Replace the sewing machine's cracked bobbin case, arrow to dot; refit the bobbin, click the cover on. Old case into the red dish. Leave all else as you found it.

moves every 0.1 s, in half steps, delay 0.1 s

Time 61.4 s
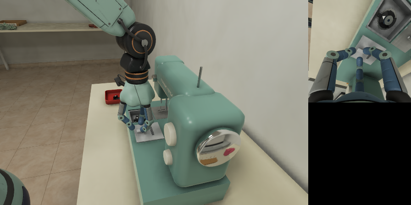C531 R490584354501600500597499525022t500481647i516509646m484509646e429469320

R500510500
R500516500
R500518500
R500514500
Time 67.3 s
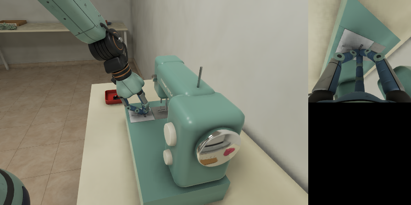C531 R492588380539591510589459523000t500492647i507504648m493504647e427469326

R502522499t500506497i491494494m509495494
R504526500t500510494i483488488m516489488
R504526500t500514492i478485483m522485484
R504528498i478485484
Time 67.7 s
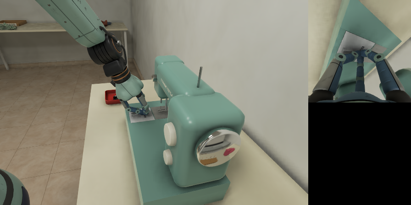C531 R491589380540591511588458523000t500497645i506506647m494506647e428470327

hold
hold
R504498500t500511493i480485485m520485485
R502470499496500502500t500496500i494493494m506493494
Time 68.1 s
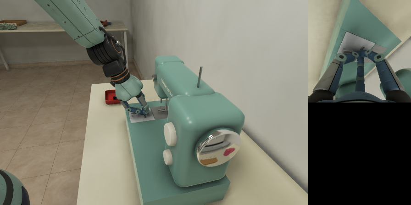C531 R491589380541591511588458523000t500498645i505507647m494507647e428470327

R483434493498494492500t500468504i522510502m478510502
R459414488497490481500t500451502i542523501m458523501
R444418485496486475500i542524501m458524501
R441428486498486471500t500472497
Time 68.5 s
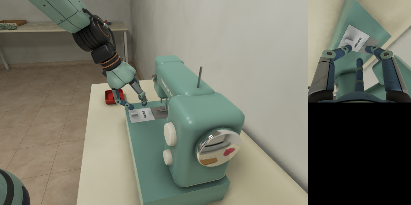C531 R486575379548587511583451528058t500460649i530518649m469518649e420465319

R445440486499488473500
R456454490499490478500t500495499
R477474494500494487500i502501499
hold
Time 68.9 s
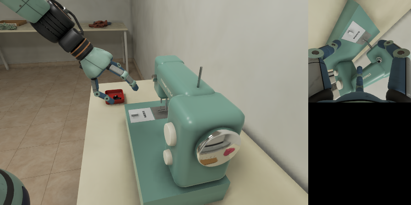C531 R476563376562577516569437535099t500442646i549529647m450529647e409462304

hold
hold
hold
hold
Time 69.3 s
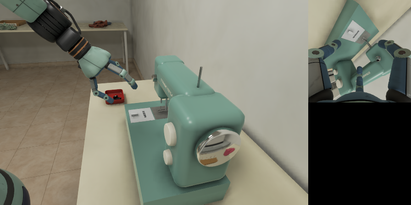C531 R476563376563576516569436535100t500442647i550529646m450529647e408462303

hold
hold
hold
hold
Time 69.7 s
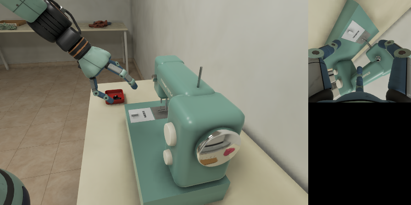C531 R476563376563576516569436535100t500442647i550529646m450529647e408462303

hold
hold
hold
hold
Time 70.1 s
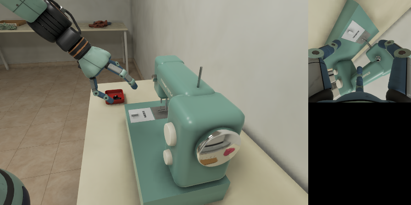C531 R476563376563576516569436535100t500442647i550529646m450529647e408462303

done
